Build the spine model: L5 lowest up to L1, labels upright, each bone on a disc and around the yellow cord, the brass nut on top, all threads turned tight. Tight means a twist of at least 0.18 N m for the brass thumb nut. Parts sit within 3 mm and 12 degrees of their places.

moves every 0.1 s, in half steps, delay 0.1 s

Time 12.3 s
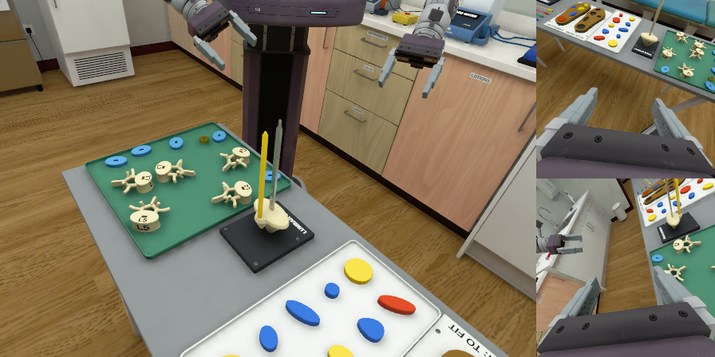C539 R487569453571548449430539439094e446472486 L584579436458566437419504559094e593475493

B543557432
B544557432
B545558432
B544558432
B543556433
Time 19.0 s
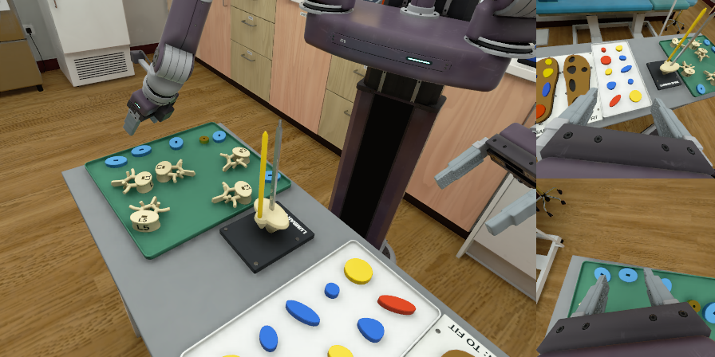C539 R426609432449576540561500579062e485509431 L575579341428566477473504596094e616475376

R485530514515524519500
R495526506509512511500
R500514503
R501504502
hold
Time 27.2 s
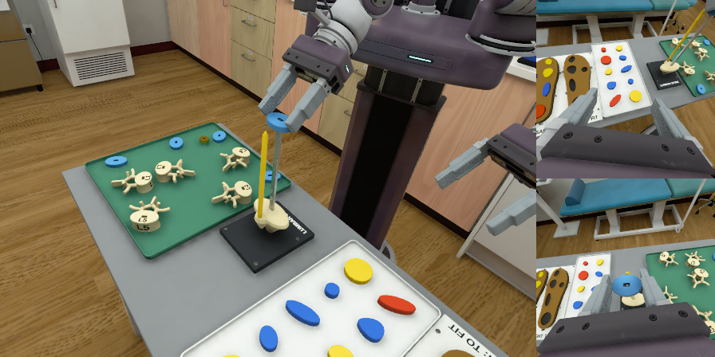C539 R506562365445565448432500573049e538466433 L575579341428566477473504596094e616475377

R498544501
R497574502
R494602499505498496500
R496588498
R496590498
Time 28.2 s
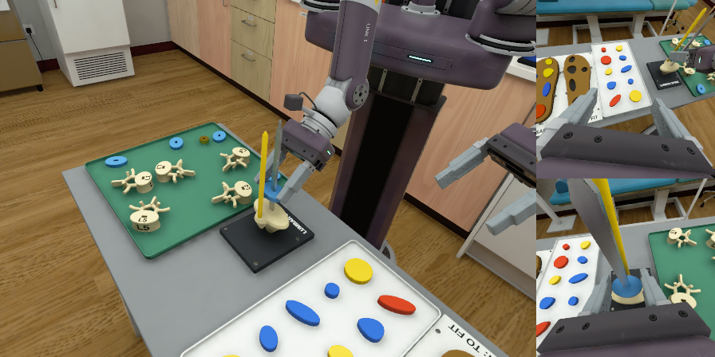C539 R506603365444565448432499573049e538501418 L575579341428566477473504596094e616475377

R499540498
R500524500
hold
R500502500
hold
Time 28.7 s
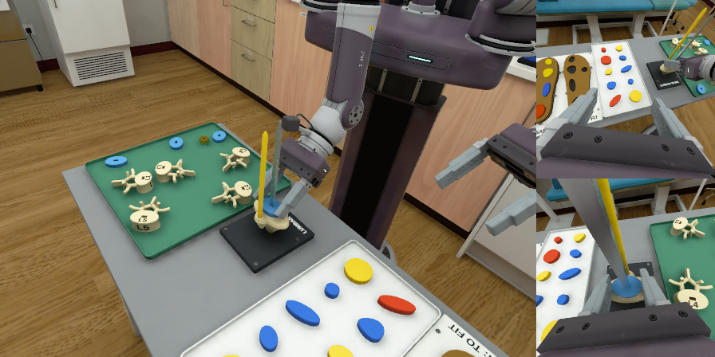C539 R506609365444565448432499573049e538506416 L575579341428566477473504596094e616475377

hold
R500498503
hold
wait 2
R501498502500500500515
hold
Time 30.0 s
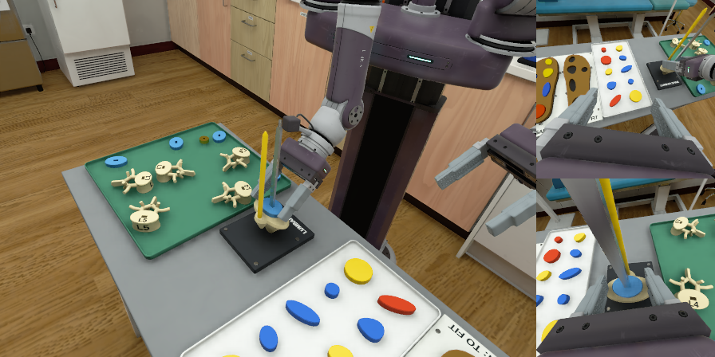C539 R506609365444565448432499573064e538506416 L575579340428566477473504596094e616475377

R512470561505514494500
R480470579509526488500
R429480565509536485500
R384494536509542485500
R365500506506546488500
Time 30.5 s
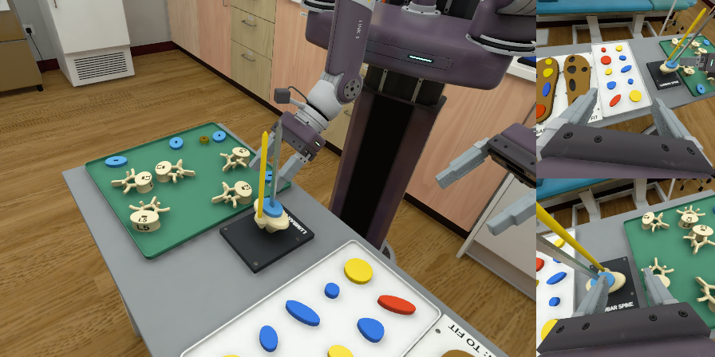C539 R496603380441573466451501587061e532495420 L575579341428566477473504596094e616475377

R363500487505546491500
R367500479502546493500
R368500476501546494500
R369500475500544497500
R374502474499538498500
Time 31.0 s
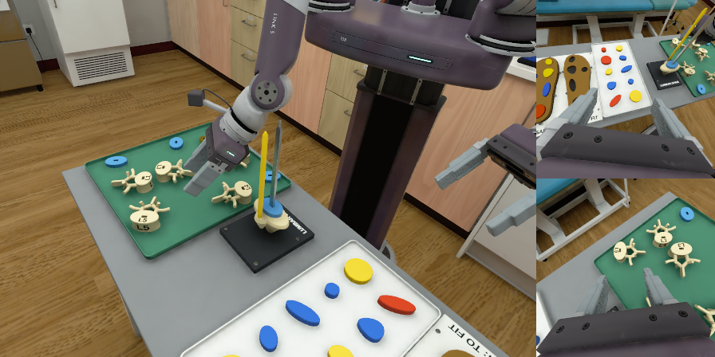C539 R461604374438578493490501600061e511499411 L575579341428566477473504596094e616475377

R392516472498524501500
R415530475498514504500
R451536485
R481534495
R494520499
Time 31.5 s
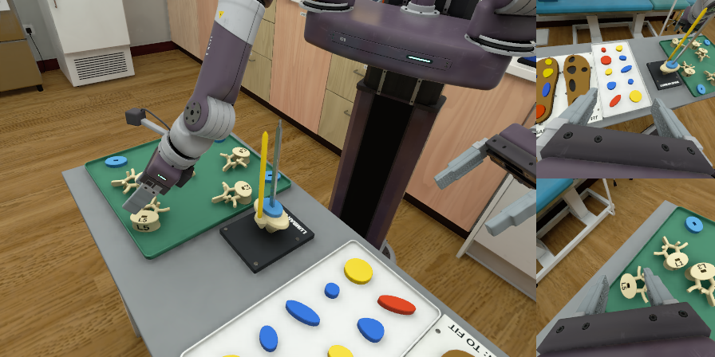C539 R442611369437578501503502600061e501511407 L575579341428566477473504596094e616475377

hold
hold
hold
hold
R501498502501500502485
hold
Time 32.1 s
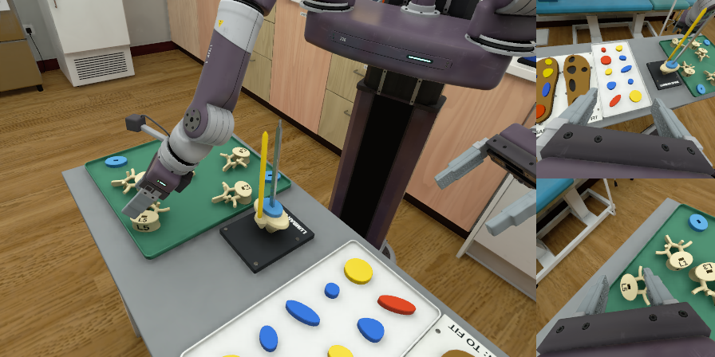C539 R442612369437577500503502600061e501514407 L575579341428566477473504596094e616475377

hold
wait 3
R500520503
R500542503
R500550503500498503500
R500542500
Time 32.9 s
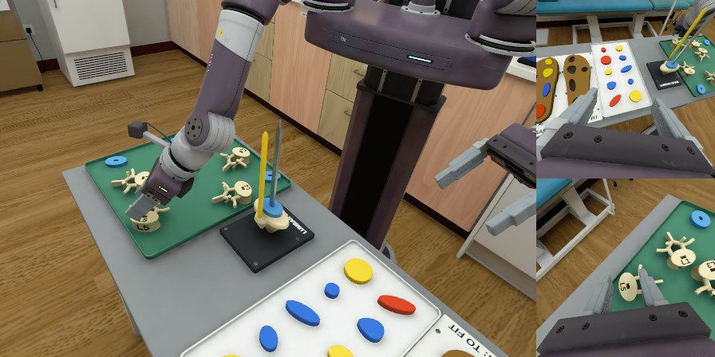C539 R442617369436577501503501600046e501519407 L575579341428566477473504596094e616475377

R501524502
R501506502
hold
hold
hold
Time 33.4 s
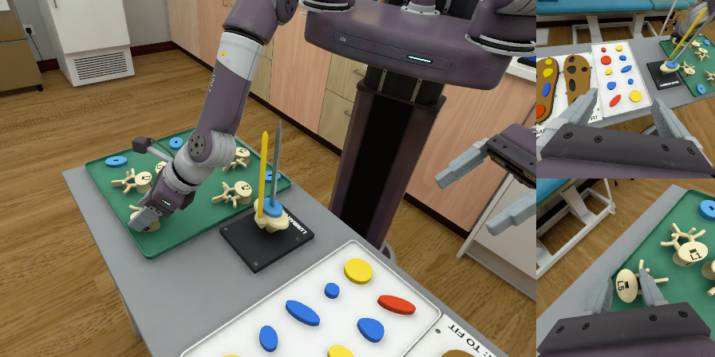C539 R442623369435576500502501600046e501525407 L575579341428566477473504596094e616475377

hold
hold
hold
R501496502
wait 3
R500500503500500500485
hold
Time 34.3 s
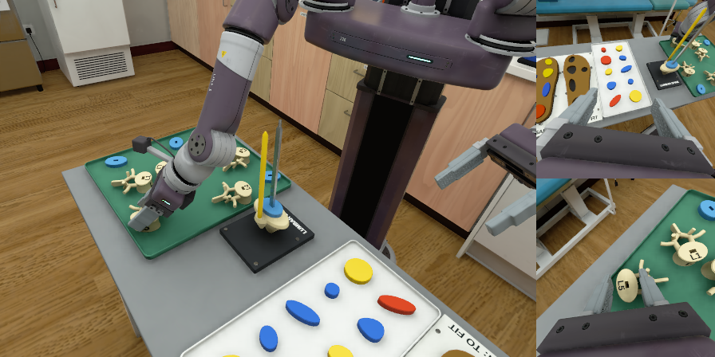C539 R442623368435576500502501600045e501525407 L575579341428566477473504596094e616475377

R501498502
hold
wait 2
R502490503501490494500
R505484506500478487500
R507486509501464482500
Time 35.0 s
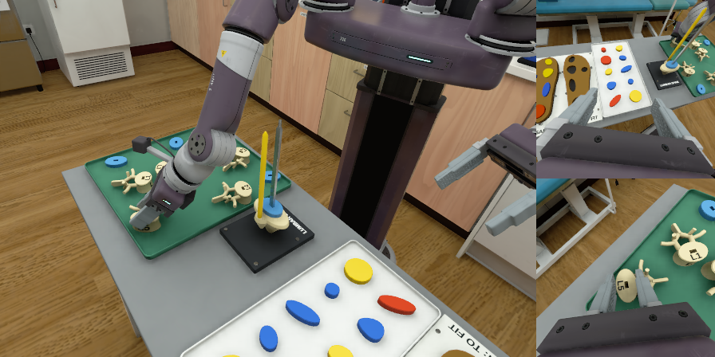C539 R442622368436577499499501600035e501524407 L575579341428566477473504596094e616475377

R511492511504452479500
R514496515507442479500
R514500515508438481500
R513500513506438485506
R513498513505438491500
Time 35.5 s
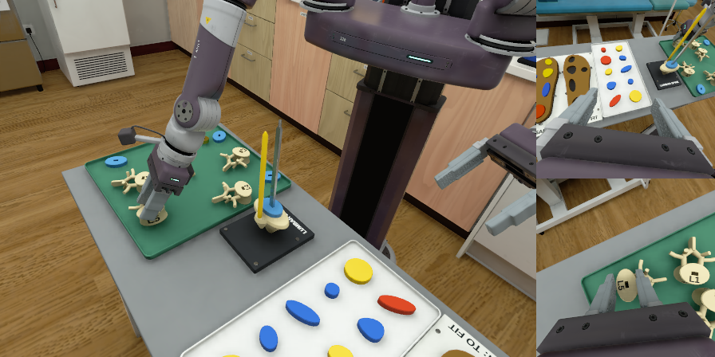C539 R446621371458588476450500587035e492512416 L575579341428566477473504596094e616475377

R511498514504436495500
R511500514500436500500
R510500513491438505500
R509500511482442509500
R510500510477452510500e523560573 Le499500498
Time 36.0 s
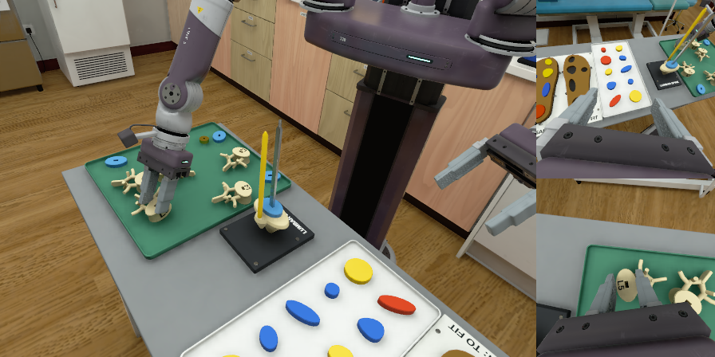C539 R448621374478587456411500545035e494519433 L575579341428566477473504596094e616475377

R508500507475464510500
R505504504479476506500e502538532
R502508503485484504500
hold
R502504503497498500500
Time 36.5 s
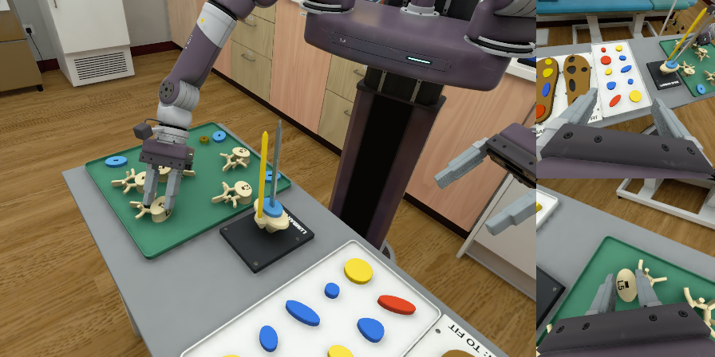C539 R450622375486577438402500521035e495527441 L575579341428566477473504596094e616475376

hold
hold
R500498500500500500500
hold
hold
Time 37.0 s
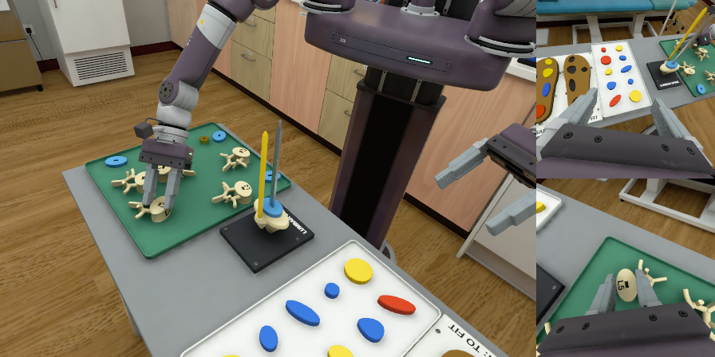C539 R450622375487576436402500520035e495528441 L575579341428566477473504596094e616475376

hold
hold
R501500502500500500511
hold
hold
hold
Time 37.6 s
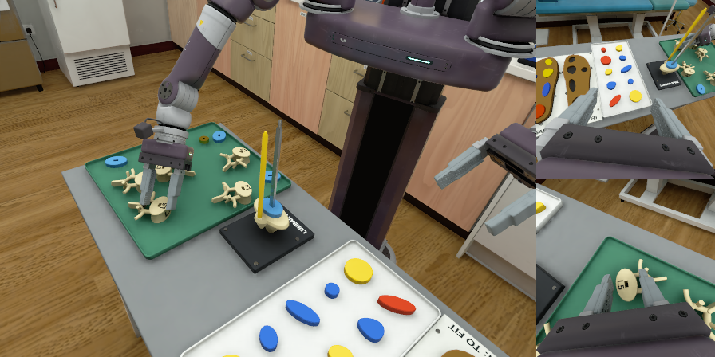C539 R449622375487576436402500520046e495528441 L575579341428566477473504596094e616475376

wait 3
R502478503500502500522
R504462502502506499500
R500468503508522497500
R498484504514542495500
R495490506514556495500
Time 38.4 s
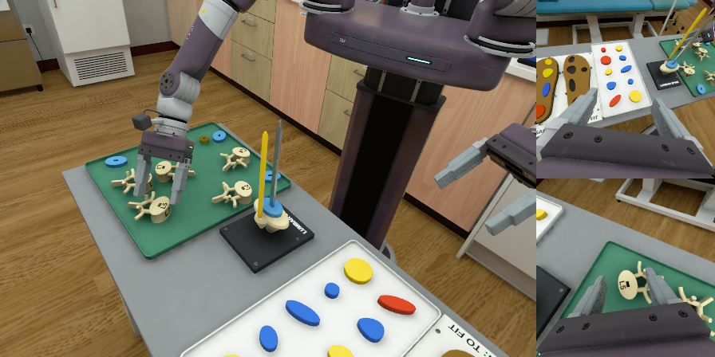C539 R450617376483578439404501527068e497522441 L575579341428566477473504596094e616475376

R495492506511564494500
R495492506506566498500
R495490506501566502500
R496490508498566504500
R496490508495564506500
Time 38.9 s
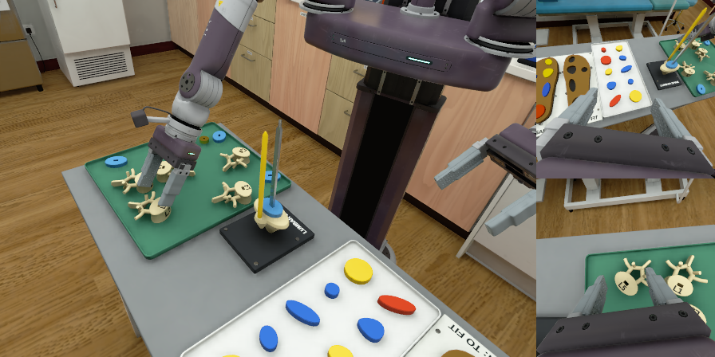C539 R448615377456582464438501579068e505516433 L575579341428566477473504596094e616475377

R496492508496564511500e521512468
R495490506495564514500e514508456
R496488505497562515500e514518456 Le499502498
R499490506498556517500
R502492503499542521500e512524460 Le499500498
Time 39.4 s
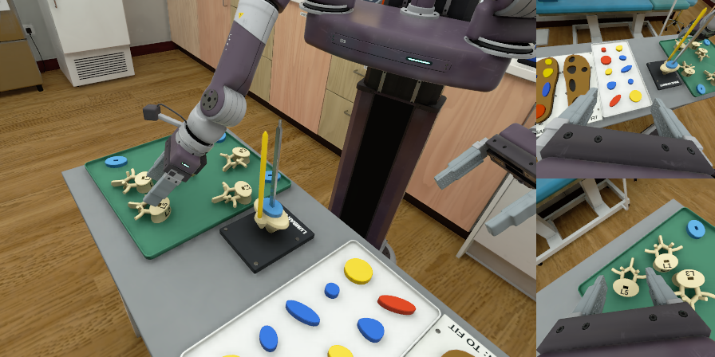C539 R447613378436577491487501599068e509519425 L575579341428566477473504596094e616475376

R504494502500528523500
R504506499501514517500
R502516499500504510500e501522482
R500512500e499510488 Le498500497
hold
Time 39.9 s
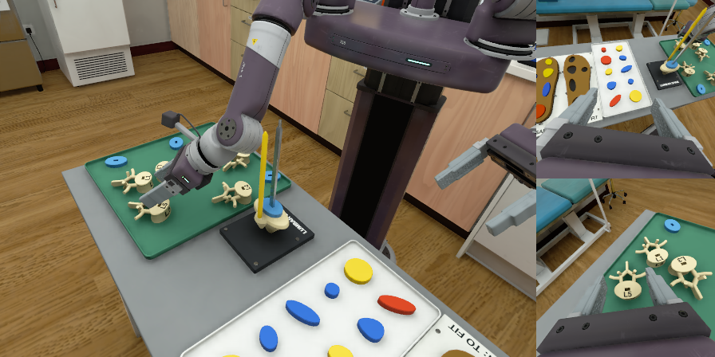C539 R448614378425566507510501599068e511526418 L575579341428566477473504596094e616475376

hold
hold
hold
R498520501502498499504
R497542500502496499500
R499546498
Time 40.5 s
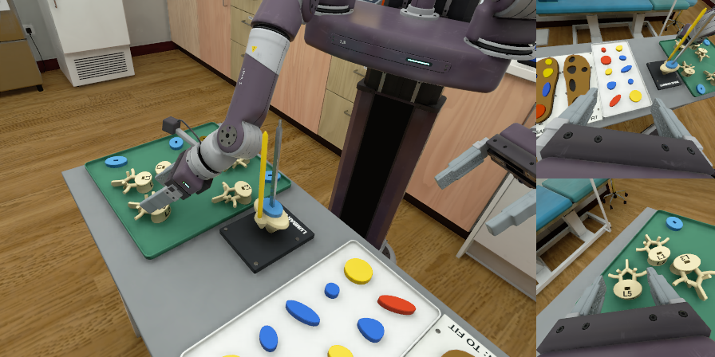C539 R447619378425566506509501600072e511530417 L575579341428566477473504596094e616475376

R500538500
R501522502e495514491
hold
hold
R500498503
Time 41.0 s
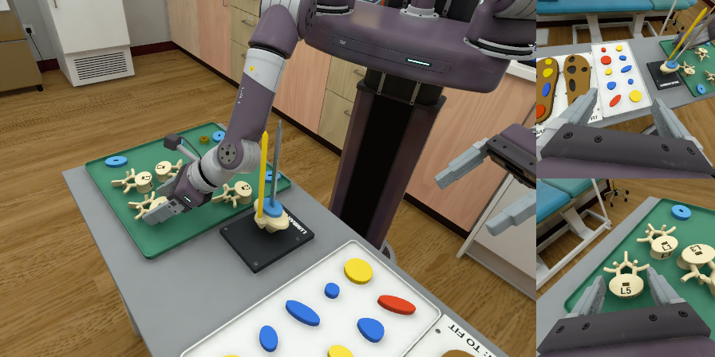C539 R447624378425566506508501600072e510534415 L575579341428566477473504596094e616475376

hold
hold
R501498502500500500479
hold
hold
hold
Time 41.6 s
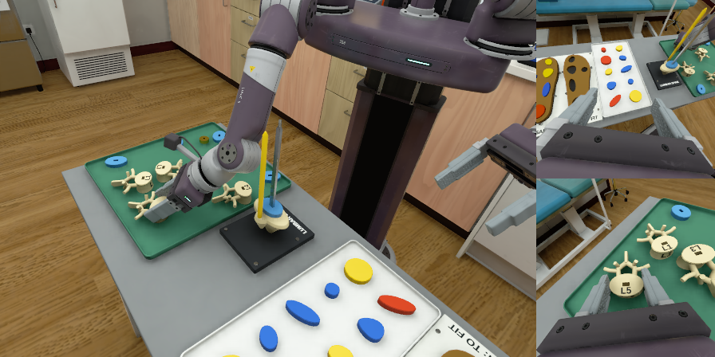C539 R447624378425566506508501600054e510534415 L575579341428566477473504596094e616475376

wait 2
R500474503
R501444502500498500500
R502410499500490500500
R509386498500482500500
R522374498500474500500
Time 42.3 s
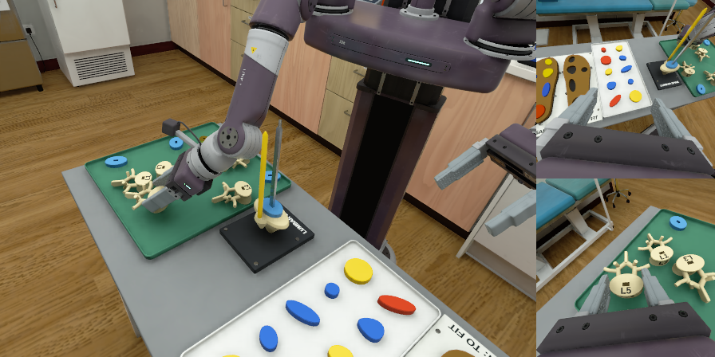C539 R448611377425566501502501600054e512517419 L575579340428566477473504596094e616475376

R537374499500468500500
R556380500501466502500
R574386501503464500500
R587396501502462499500
R595406502502462499500
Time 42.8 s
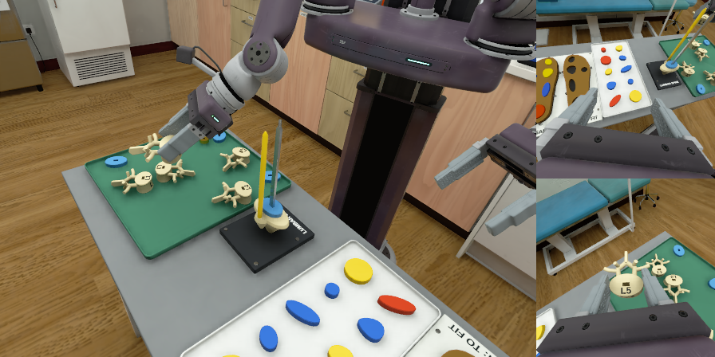C539 R460582377427566481475501597054e520493431 L575579341428566477473504596094e616475376

R602412502500462500500
R604414498500462500500
R609422491502464499500
R613436479502466499500
R606462464500470497500
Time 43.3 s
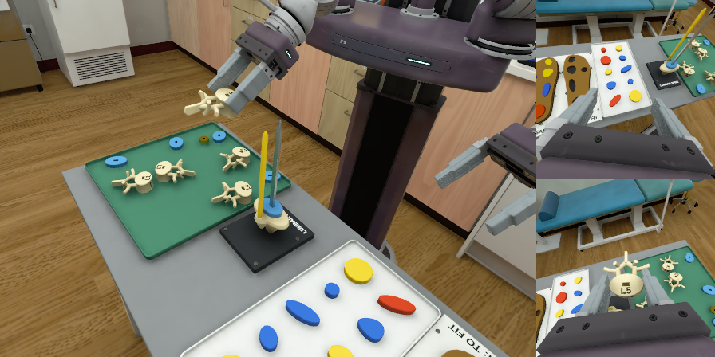C539 R490557376439566455441501581054e534466447 L575579341428566477473504596094e616475376

R590488456500478497500
R563508461500486500500
R538514473
R517510489499496498500
R506502498
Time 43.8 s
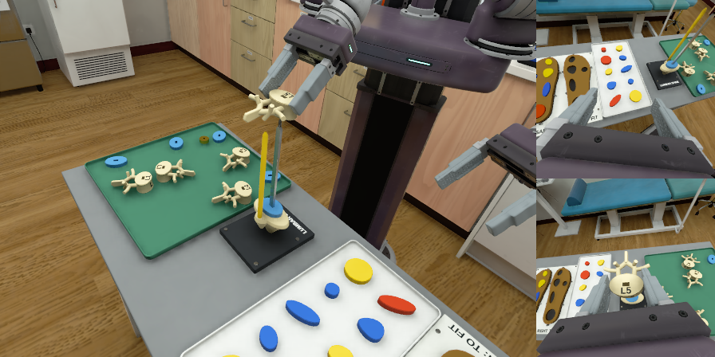C539 R508556367446566448431500572054e538466443 L575579341428566477473504596094e616475376

hold
hold
hold
hold
R496500501500502500500
R493500498
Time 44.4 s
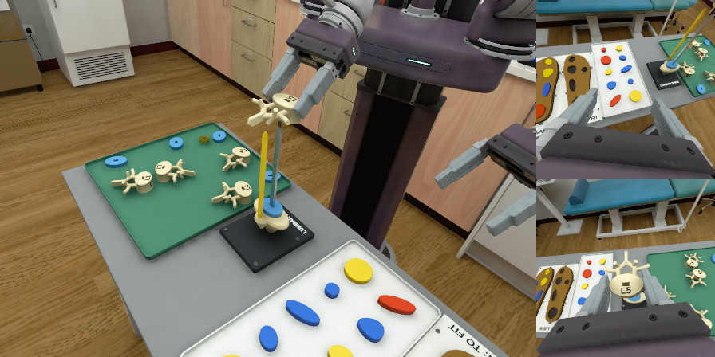C539 R508557366447566447430501572054e538467443 L575579341428566477473504596094e616475376

R490502497e499500488
R490502497e496498485 Le502500499
R493504498e497500487
R497508500
R500508503498500501500
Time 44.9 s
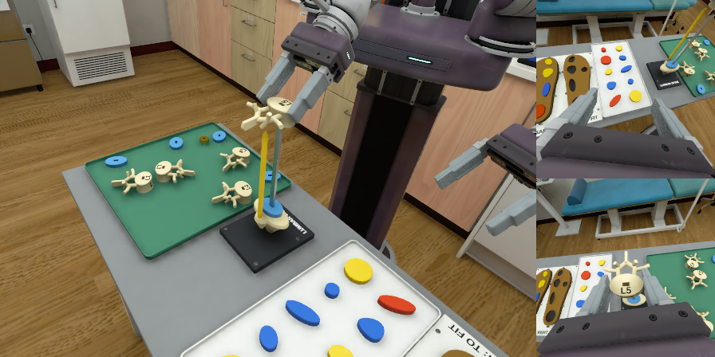C539 R506558365447566448431501572054e537467440 L575579341428566477473504596094e616475376

R500510503
R500506503
hold
hold
hold
R500510503
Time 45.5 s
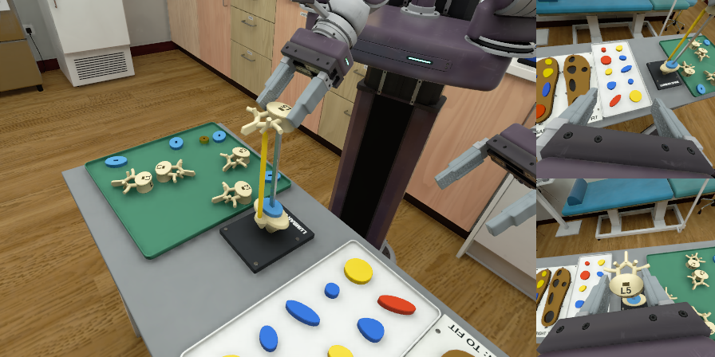C539 R506560365446566447431501572054e537468439 L575579341428566477473504596094e616475376

R500524503
R500544503
R500574503
R498614504
R494612499
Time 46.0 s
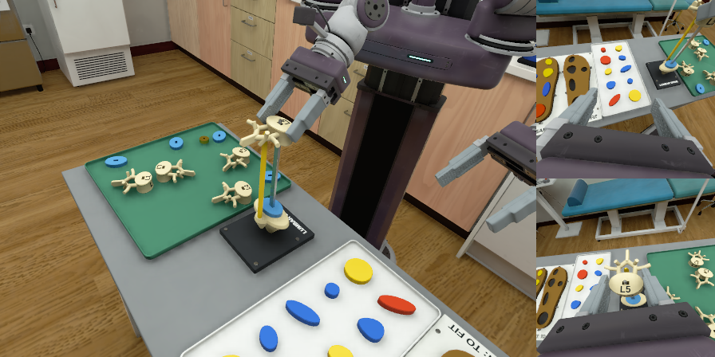C539 R506573366446565447431501572054e537478434 L576579341428566477473504596094e616475376

R492598499500500500500
R490598497
R489592496
R490582497
R490562497
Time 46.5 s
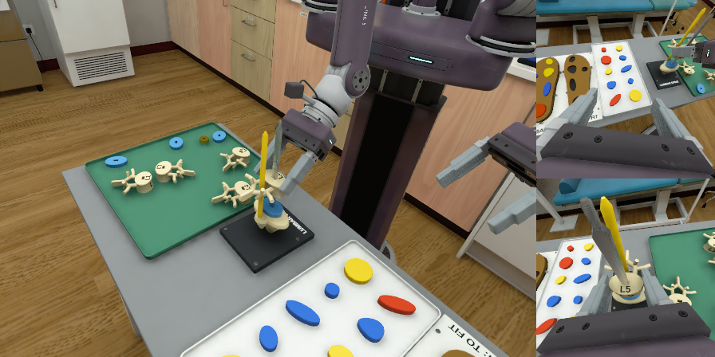C539 R506598366446565447430500572054e537499426 L576579341428566477473504596094e616475376

R493542498
R493520498
R493508498
hold
hold
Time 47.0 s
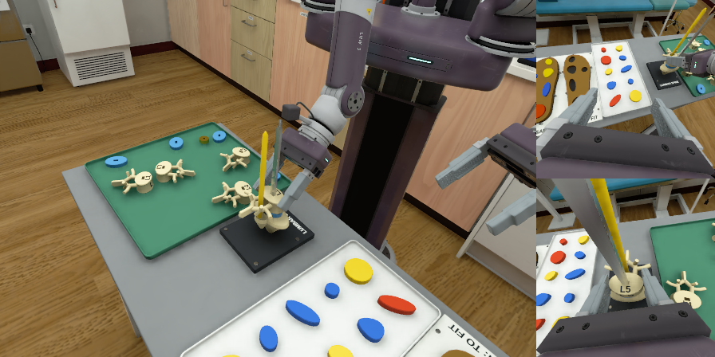C539 R506604366446566447431500572054e537503424 L575579341428566477473504596094e616475376

R498500501500500500500
hold
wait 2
R500498503
hold
hold
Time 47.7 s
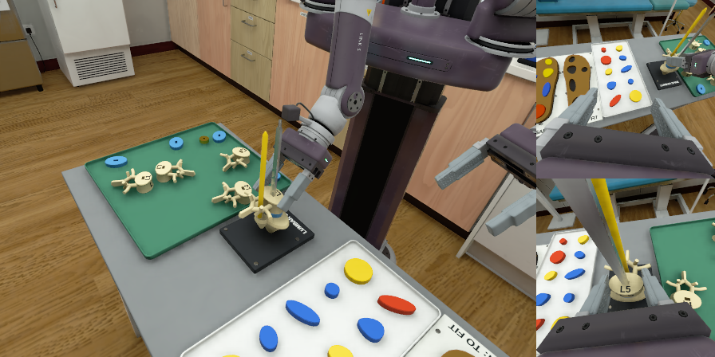C539 R506605366446566447430500572054e537503424 L575579340428566477473504596094e616475376

hold
hold
R500498503500500500515
hold
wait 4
R512490516498502501497
